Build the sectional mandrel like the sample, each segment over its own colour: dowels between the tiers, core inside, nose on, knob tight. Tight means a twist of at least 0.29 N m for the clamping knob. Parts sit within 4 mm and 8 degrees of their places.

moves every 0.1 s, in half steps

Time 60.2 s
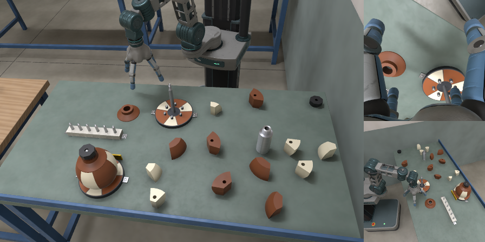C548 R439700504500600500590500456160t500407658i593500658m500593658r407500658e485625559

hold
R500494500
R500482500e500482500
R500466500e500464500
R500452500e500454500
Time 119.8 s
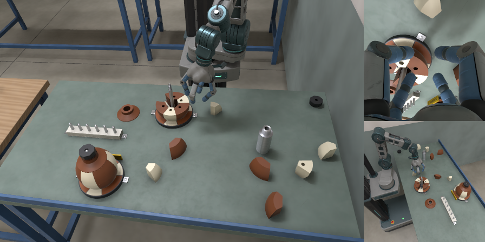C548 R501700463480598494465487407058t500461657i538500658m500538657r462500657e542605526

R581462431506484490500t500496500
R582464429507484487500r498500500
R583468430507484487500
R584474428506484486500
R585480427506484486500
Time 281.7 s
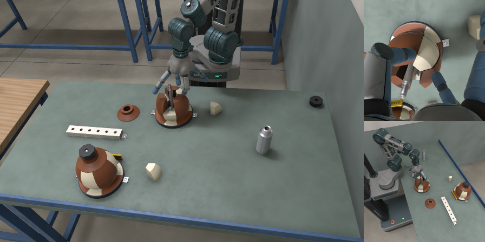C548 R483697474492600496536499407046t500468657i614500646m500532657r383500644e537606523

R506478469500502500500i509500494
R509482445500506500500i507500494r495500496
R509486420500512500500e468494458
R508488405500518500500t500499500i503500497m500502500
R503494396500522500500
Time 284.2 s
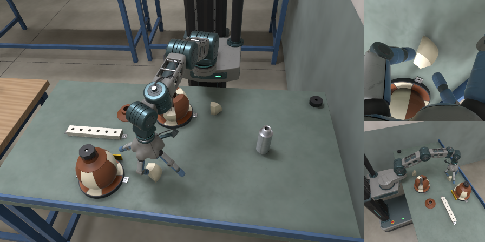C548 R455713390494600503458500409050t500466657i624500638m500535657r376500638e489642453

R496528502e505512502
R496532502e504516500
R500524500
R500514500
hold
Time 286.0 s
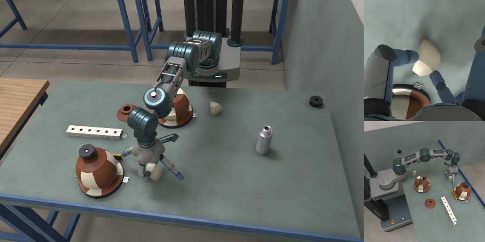C548 R455719390494600503458500409035t500473657i618500643m500528657r382500643e489645452

Ri493500505m500486495r507500505
Ri494500505r507500505
Ri495500504m500486494r507500505
R500498500t500509496i494500504r507500505
R500486500i498500501r507500504
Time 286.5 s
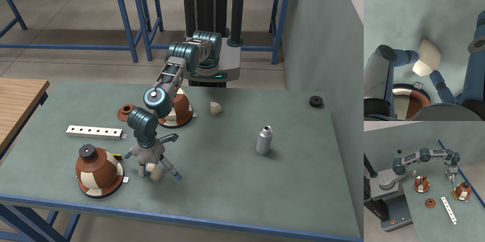C548 R455719390494600503458500409035t500474657i609500650m500528657r392500651e489645452

R501472502
R501456511497510499500i498500501m500485494
R504442520497522499500i496500503r503500502
R510432540496536497500i495500503r504500502
R514430556495548496500
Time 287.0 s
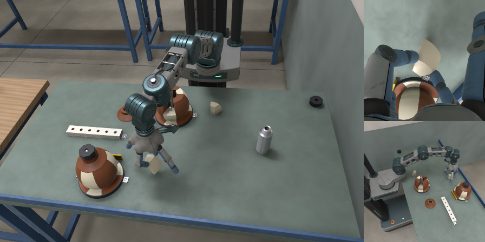C548 R455707395495600502445499417035t500474657i605500653m500528657r398500654e492637457

R517436573496556493500i501500499r501500500
R519442581496558493500i500500499r501500500e535462570
R518452588497560495500t500508497i499500501r502500501
R522456591501560497500i496500502
R522462595505560497500
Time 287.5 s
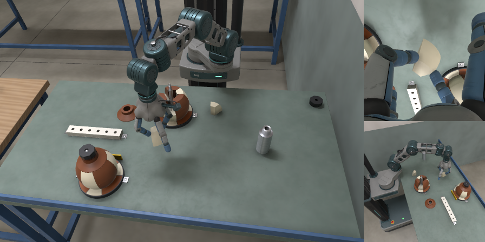C548 R461692416499600499410499457035t500474657i603500654m500528657r402500656e502625476

R521466598508560498500i501500499
R521472602509560500500i499500500
R523478606510556501500i498500501
R522488604509546500500
R519500599507534501500i497500501
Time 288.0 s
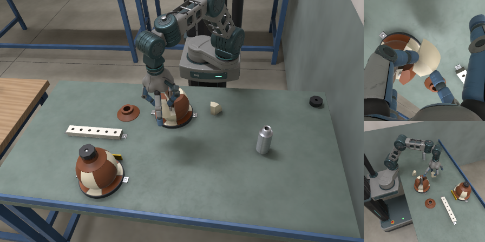C548 R467686443501600505400500507035t500474657i600500655m500528657r402500656e514615494

R514522577504518500500
R509538550
R504542525
R502534512
R501520506
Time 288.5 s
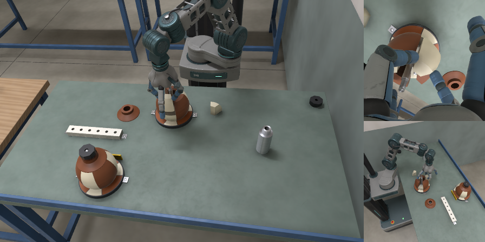C548 R469694456501600506401500515035t500474657i598500655m500528657r402500656e518612501

hold
hold
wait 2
R501502502501500502500
R503506505504502503500
R506508506504502503500
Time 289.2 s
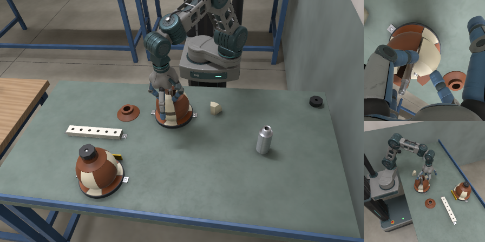C548 R469695457500600508401499515035t500474657i598500655m500528657r402500656e518612501

R504508507502502504500
R503508505
R501508502
R500510500
R500510500
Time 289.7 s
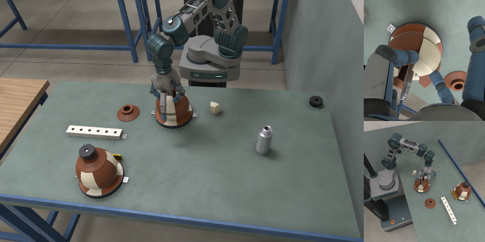C548 R470698458499600509401498516035t500474657i598500655m500528657r402500656e519613501

R500506500
hold
hold
Rt500505498m500491496
R500500500t500501500m500498500
Rt500498500m500502500
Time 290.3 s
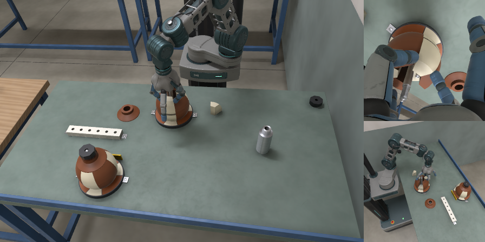C548 R470699458499600508401498516037t500474657i598500655m500529658r402500656e519613501

Rt500496500m500503500
R500500500t500496500m500503499
Rt500497500
Rt500498500
R500496500
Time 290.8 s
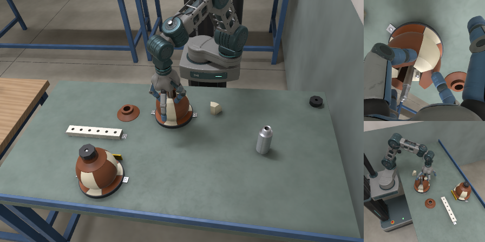C548 R470699458499600509401498516044t500469657i598500655m500532657r402500656e519613501

R500486500t500499500i509500496r491500495
R505476502t500498500i515500492r485500491
R524472507500502500500t500498501i515500491r485500491
R549474515497506499500i516500488m500501501r486500490
R570478521496510500500r488500491
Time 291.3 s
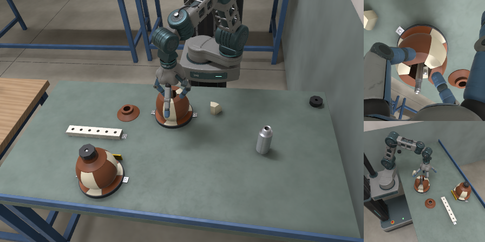C548 R477693460499600507402498519047t500467658i617500644m500533657r385500645e524610505

R586486524493514499500t500499500i509500492m500502500r490500492
R596498526490518499500i505500496m500501500
R601512527490520499500i503500497r496500497
R599526528493520499500i502500499
R594540527494520501500
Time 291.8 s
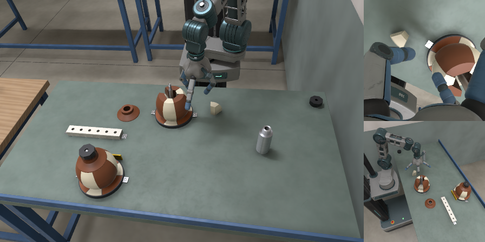C548 R503695466499600499407499536049t500466657i624500638m500534657r376500638e538606523

R583550523494518501500
R570556519492514502500
R551558514494512501500
R534552509496508500500e499506507
R519540506498504501500
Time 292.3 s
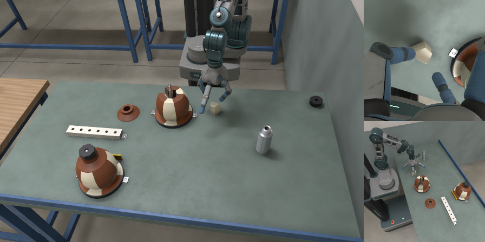C548 R518710470497600495411500546049t500466657i624500638m500534657r376500638e543606530

R507528505498502501500
R502516499
hold
hold
hold
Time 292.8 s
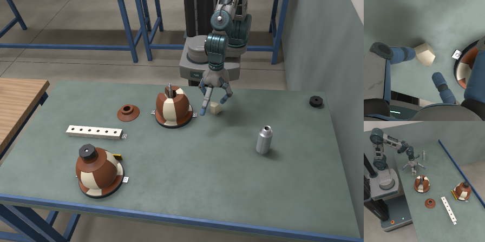C548 R518713470497600494412500547049t500466657i624500638m500534657r376500638e542607529

R499516503500498500500
R499530503500496500500
R498534501
R500526500
R501516502
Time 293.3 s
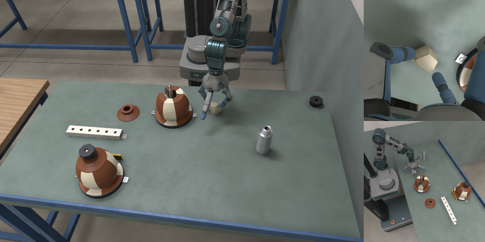C548 R518719471497600494411500546049t500466657i624500638m500534657r376500638e541608526

hold
hold
Rt500505500m500495500
hold
Rt500505500m500495500
Rt500505500m500495500
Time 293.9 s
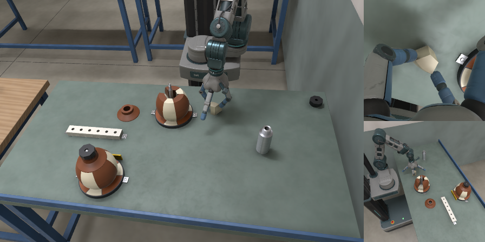C548 R518720471497600494411500546040t500471658i624500638m500530658r376500638e541608526

Rt500501500m500495500
Rt500502499m500497499
Rt500505497i498500502m500492496r502500502
Rt500509496i494500505m500487494r506500505
Rt500509496i493500506m500486494r507500506
Rt500509497i493500506r507500506
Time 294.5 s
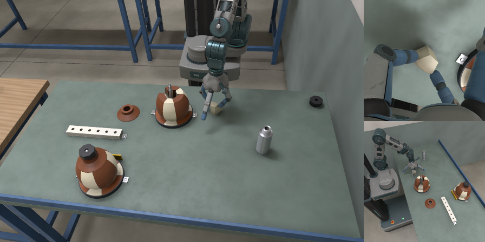C548 R518720471497600494411500546036t500473657i619500643m500528657r382500643e541608526

Ri493500505m500486494r507500505
Ri493500505r507500505
Ri493500505m500485494r507500505
R500496500i493500505r507500505
R498486501i493500505r507500505
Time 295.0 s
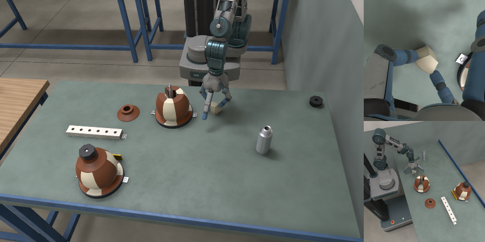C548 R518719471497600494411500546036t500473657i608500650m500528657r392500651e541608526

R496472502500498500500r504500503
R491456509500490500500i498500501r501500500
R484442517502480499500i502500499r497500498
R469430530504468500500
R454424541506458499500i500500499r497500498
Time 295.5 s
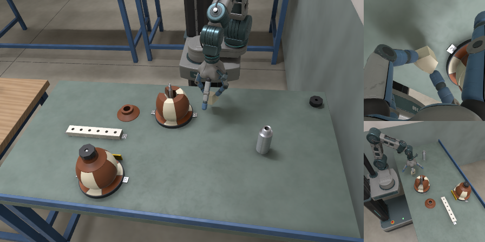C548 R513705476498600495404499528036t500472657i607500651m500528657r392500651e544606534

R439426547508450498500i501500499
R428432548508444498500e498498513
R417442540506440499500i496500502e492500493
R410450535506438499500e487500471
R405462522504440500500e481500451
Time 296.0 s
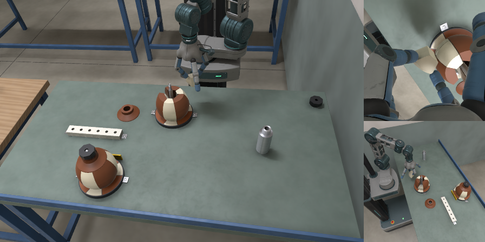C548 R493689487501600499403501475036t500472657i604500653m500528657r391500650e544605536

R402472512499440498500i495500502e468500440
R398482500496440497500e447502435
R397490490496440497500i495500502e428504434
R398500475496442497500e416508436
R407510466495450498500
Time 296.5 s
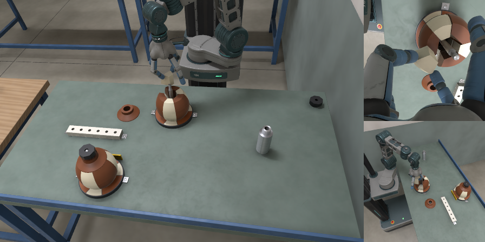C548 R466686484505600497430501428036t500473657i598500655m500528657r391500650e529606519

R435526467496468500500
R466538475
R491540484498498501500
R504538491
R506524494
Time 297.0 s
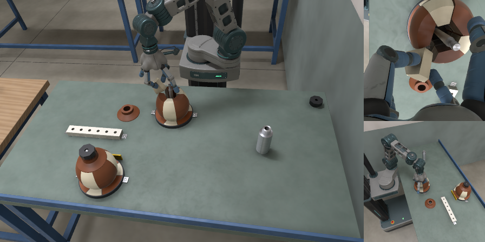C548 R460695479506600496438501422021t500479655i597500655m500519654r391500650e517609513

Rt500505499
R500500500t500504499m500495498
hold
Rt500497504i527500483m500507506r485500488
Rt500497504
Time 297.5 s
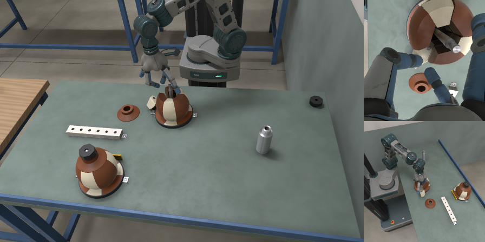C548 R460695479506600496438500422015t500481656i610500649m500515654r384500646e518609513

Rt500499503m500506505
Rt500504501m500500502
Rt500505500m500497501
Rt500505500m500496501
Rt500506500m500495500
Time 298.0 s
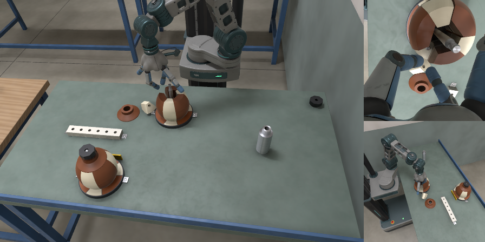C548 R460695479506600496438500422011t500486658i624500638m500516658r376500639e518609513

Rt500505500m500495500
Rt500505500m500494500
Rt500506500m500495500
R496490502m500494500
R490476503t500502499m500497499
